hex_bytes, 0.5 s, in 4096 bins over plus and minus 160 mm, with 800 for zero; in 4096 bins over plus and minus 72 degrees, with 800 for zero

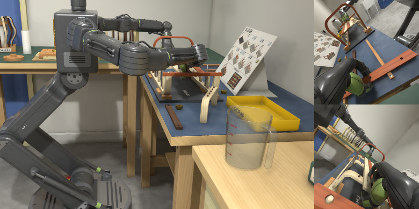R 112 329 1379, -8 87 49, -14 -50 86, 24, tips 16 19 106, 16 74 107, 6 43 74, -10 41 66, -21 39 59. L 58 402 1977, -3 100 -4, -16 3 99, 21, tips 14 -28 124, 24 -64 126, 6 -64 126, -10 -43 56, -22 -42 51. Base. Camera 1264, 1 33 95, 100 -4 0

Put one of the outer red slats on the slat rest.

7FD8147DF800800800BFA8008008008008008008008008008008008008008008007FE7FE7E4800800800B357E292B84E80A74882A80675C829800800800800800800800800800
